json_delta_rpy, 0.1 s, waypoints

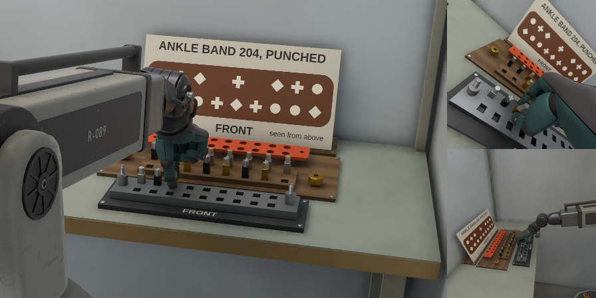R 660 211 36, 3 1 -100, 94 34 3, 0, tips 15 34 122, 16 64 123, 7 32 70, -7 29 66, -17 31 57. Base. Camera -280 -465 604, 78 48 -41, 53 -84 3

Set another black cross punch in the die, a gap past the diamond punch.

{"arm": {"grip": 0.07, "thumb": {"thumb_x": 0.0, "thumb_y": -6.6, "thumb_z": 0.0}, "index": {"index_x": -0.8, "index_y": 3.8, "index_z": -0.3}, "middle": {"middle_x": 0.0, "middle_y": 0.0, "middle_z": 9.0}, "ring": {"ring_x": -1.0, "ring_y": 1.0, "ring_z": 6.0}, "little": {"little_x": 0.0, "little_y": 0.0, "little_z": 5.0}}}
